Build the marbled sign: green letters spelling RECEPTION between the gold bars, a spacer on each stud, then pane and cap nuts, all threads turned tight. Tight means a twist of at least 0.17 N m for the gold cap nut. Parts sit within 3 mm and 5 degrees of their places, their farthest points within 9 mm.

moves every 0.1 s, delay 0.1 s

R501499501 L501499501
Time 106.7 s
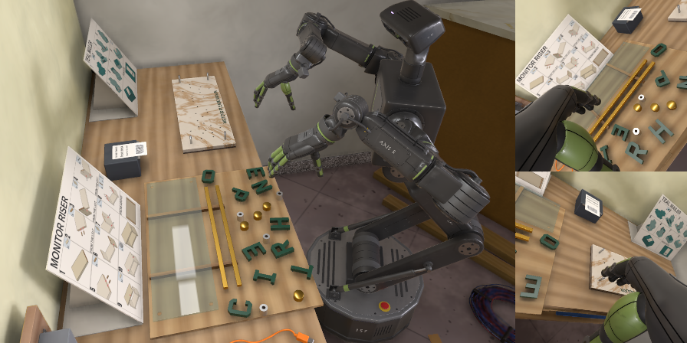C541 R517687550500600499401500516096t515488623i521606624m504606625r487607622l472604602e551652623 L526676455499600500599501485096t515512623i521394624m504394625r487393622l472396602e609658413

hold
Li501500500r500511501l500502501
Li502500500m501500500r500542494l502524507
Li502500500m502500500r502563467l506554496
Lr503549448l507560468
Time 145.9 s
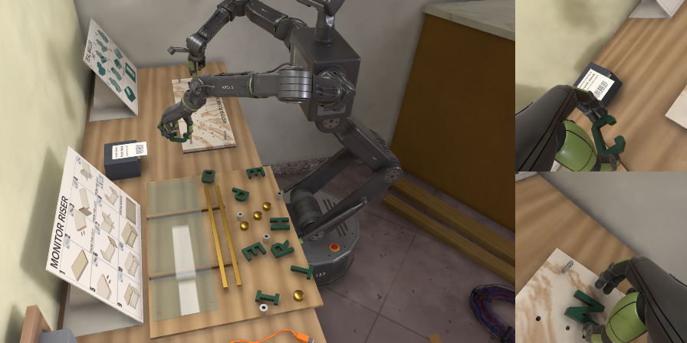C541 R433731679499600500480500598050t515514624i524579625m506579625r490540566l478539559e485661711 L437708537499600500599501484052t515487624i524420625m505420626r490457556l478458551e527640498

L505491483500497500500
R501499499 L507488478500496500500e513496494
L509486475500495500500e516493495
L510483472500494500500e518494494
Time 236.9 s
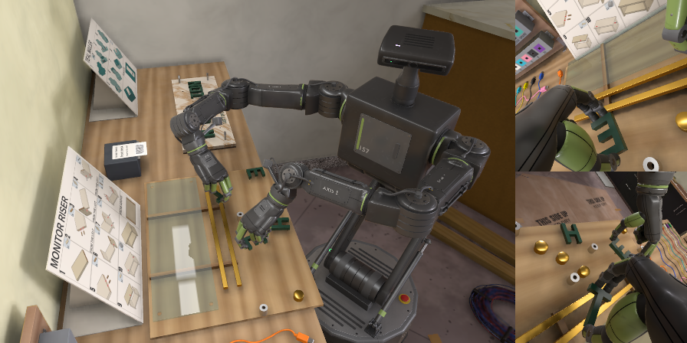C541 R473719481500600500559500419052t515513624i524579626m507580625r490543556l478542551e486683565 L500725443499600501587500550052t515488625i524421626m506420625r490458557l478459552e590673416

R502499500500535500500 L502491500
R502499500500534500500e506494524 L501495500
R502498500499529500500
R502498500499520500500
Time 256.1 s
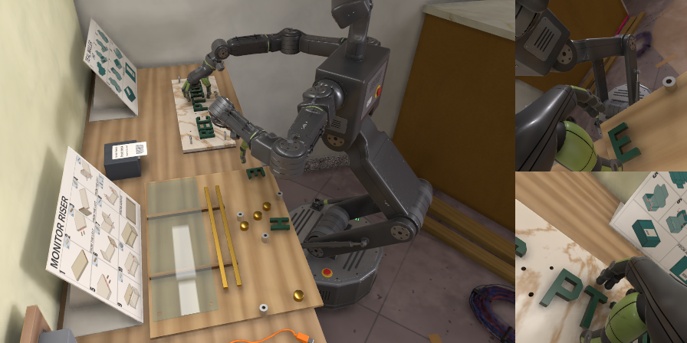C541 R442733643500600499402500478067t515506624i524587626m506588625r490540565l479539558e538686673 L501725528500600500403500474070t515495625i524411625m506411625r490460566l479461559e523677468

R502492500r500500501l500500501
hold
R501499501
hold
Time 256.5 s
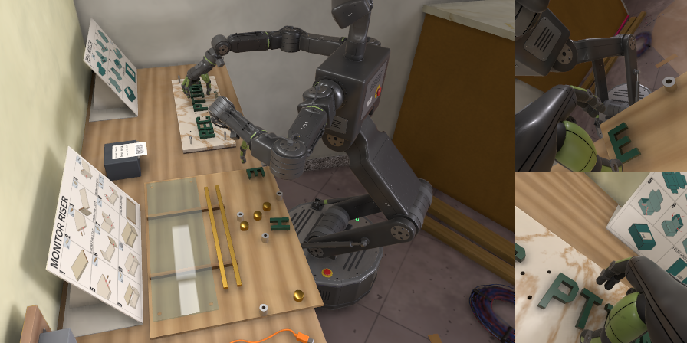C541 R442730643500600499402500478066t515506624i524587626m506588625r490540566l479539560e538685673 L501725528500600500403500474070t515495625i524411625m506411625r490460566l479461559e523677468

L501500500
L501502500
L501505500
L501509500
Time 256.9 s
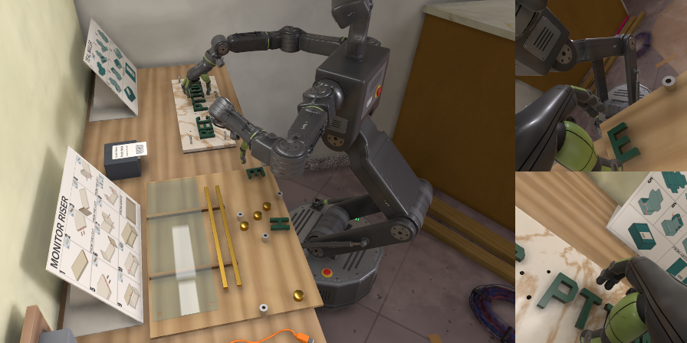C541 R442731643500600499402500478066t515506624i524587626m506588625r490540566l479539560e538685673 L501726527500600500403500474070t515495625i524411625m506411625r490460566l479461559e523677468

L501513500500500501500
L501511500
L501507501
hold
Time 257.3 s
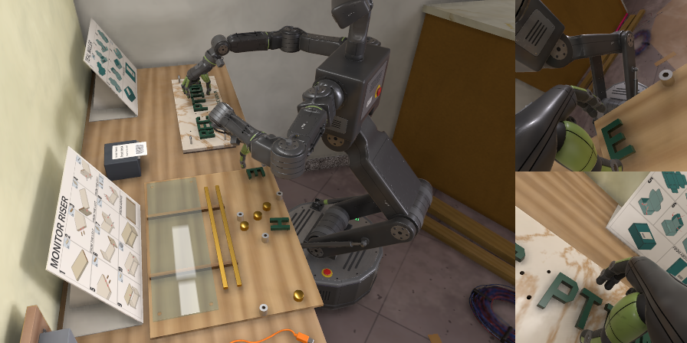C541 R442731643500600499402500478066t515506624i524587626m506588625r490540566l479539560e538685673 L501731527500600500403500474070t515495625i524411625m506411625r490460566l479461559e523677468

hold
L501499500
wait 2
L501501501
L501505501
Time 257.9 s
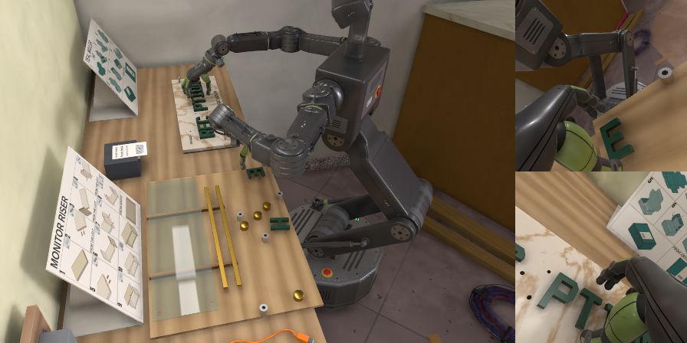C541 R442731643500600499402500478066t515506624i524587626m506588625r490540566l479539560e538685673 L501731527500600500403500474070t515495625i524411625m506411625r490460566l479461559e523677468

L502509501
L502511500
L501510500
L501509501
